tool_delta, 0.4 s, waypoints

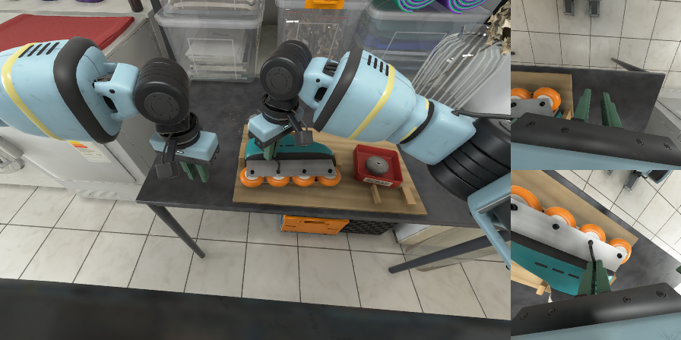R 36 375 318, -7 100 0, -76 -5 -65, 4. L -129 375 255, 1 100 -1, -97 1 24, 20. Base. Camera 1207, 0 81 58, 100 0 0

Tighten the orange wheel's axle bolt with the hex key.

R501496502500499512496 L500499500 B500500500
